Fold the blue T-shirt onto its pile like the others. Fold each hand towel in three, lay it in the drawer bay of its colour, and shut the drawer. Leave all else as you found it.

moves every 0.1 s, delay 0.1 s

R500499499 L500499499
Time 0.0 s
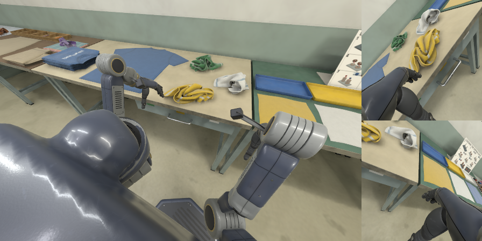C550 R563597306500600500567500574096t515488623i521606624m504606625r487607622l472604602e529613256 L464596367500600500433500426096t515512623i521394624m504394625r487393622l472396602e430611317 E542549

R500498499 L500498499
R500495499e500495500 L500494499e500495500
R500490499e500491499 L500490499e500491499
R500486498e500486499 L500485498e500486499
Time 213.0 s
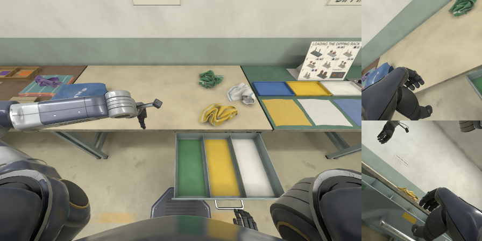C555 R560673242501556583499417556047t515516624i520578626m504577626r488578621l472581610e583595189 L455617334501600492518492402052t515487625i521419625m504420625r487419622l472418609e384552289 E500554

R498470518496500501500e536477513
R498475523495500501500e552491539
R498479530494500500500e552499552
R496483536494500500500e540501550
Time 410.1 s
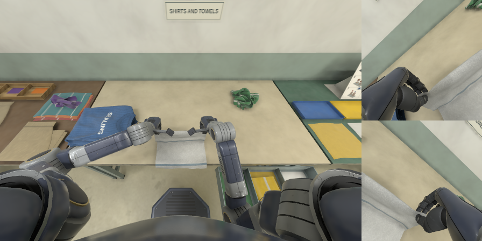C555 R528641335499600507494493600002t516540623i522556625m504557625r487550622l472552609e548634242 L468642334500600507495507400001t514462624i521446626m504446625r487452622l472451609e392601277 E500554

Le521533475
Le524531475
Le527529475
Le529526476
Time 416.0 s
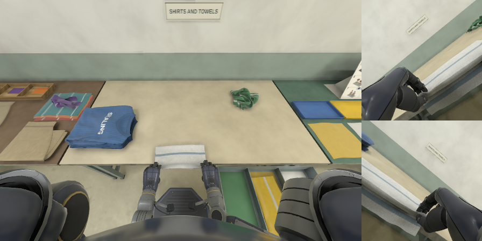C555 R528672296497579561495439579001t515540623i520556626m504557626r487550622l473551609e593611214 L468672294503579562496562422001t514461624i521445627m504445626r487452622l472451609e458599184 E500554

Rt500493500i501507499m500509499r500511500l498516501 Lt501506500i500493499m500490500r500487501l498485501
Rt500481502i501516500m500516500r500521500l500523500 Lt501518501i500483500m500483500r500478501l499479501
Rt500479502i500517500m500515500r501517500 Lt501520502i500483500m500483500r500480499l501480499
Lt500514501i500487500m500490500r501488499
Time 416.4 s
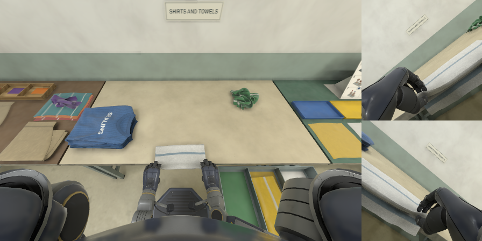C555 R528672296497579561495439579016t515533623i521563625m504566625r487562622l471566610e593611214 L468672294503579562496562422016t515467624i521438626m504436626r487439623l470437611e458599184 E500554

Rt500495500i500504500m500503500r500506500l501504500 Lt500505500i500495499r500494499l501493499
hold
Rl500501500
Lr500499500
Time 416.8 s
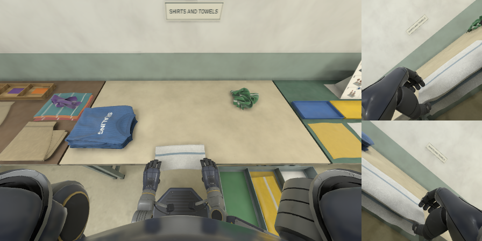C555 R528672296497579561495439579040t515519624i521574625m504574626r487574622l473576610e593611214 L468672294503579562496562422040t515480625i521426626m504426626r487426622l472424609e458599184 E500554

hold
hold
R499500496502500501500t500493500i500507500m500507500r500507500l500507500 L500500496501500500500t500507500i500493500m500493500r500493500l501494500
R499499490503500501500t500485500i500516500m500515500r500514500l500514499 L500500490503500500500t500515500i500485500m500485500r500486500l501486499
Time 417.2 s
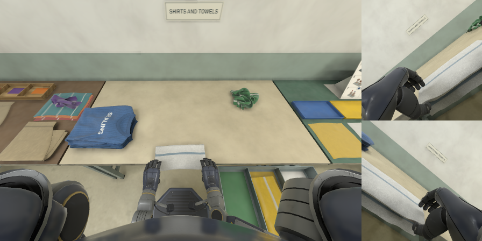C555 R528672296497579561495439579040t515519624i521574625m504575626r487575622l472577609e593611214 L468672294503578562496562422041t515481625i521425625m504425626r487425622l472423609e458599184 E500554

R500499484504500500500t500480500i500520500m500519500r500517500l500518497 L499501484506500500500t500520500i500480500m500481500r500483500l500483497
R500501481506500500500m500514500r500514499 L499501481508500500500m500486500r500485500l500488497
R499501484509501501500l500506498 L500503485511500500500
R498502490510501501500 L501504491513500499500l500498499
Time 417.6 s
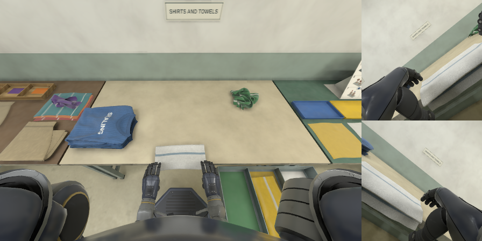C555 R528672289496574568496432573081t515499625i521595626m504595626r487594622l472596607e594611214 L468672287503572570496570428081t515501625i521405626m504405626r487405622l472404607e458597183 E500554

R498504496510500500500 L500506497514500499500
R498505500510500500500 L500509499514500500500
R498507501509501501500 L500511500514500500500
R498509501509501501500 L501512501514500499500l500501500
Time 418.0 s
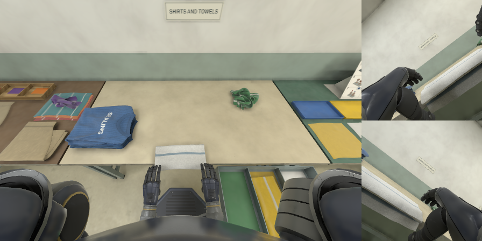C555 R527673288496562579497421562083t515498625i521596626m504596626r487596621l472597606e591615217 L469675286503555584497584445083t515502625i521404626m504404626r487403622l472403606e457604188 E500554

R498510501510501500500 L501513501514500499500l500499500
R499511502510501500500 L501514501513500499500l500499500
R499510503507500500500 L501512501511500499500
R499507502505500500500 L500509501508500500500
